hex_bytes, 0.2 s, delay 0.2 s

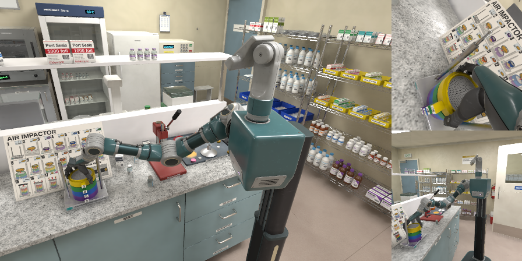R -476 671 808, 2 100 0, -93 2 37, 96, tips 11 -1 125, 32 109 118, 4 116 117, -20 111 116, -31 122 87. Base. Camera 789, 2 45 89, 100 -5 0

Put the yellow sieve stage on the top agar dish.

7FA7F9816800800800202800800800800800800800800800800800800800800800800800800
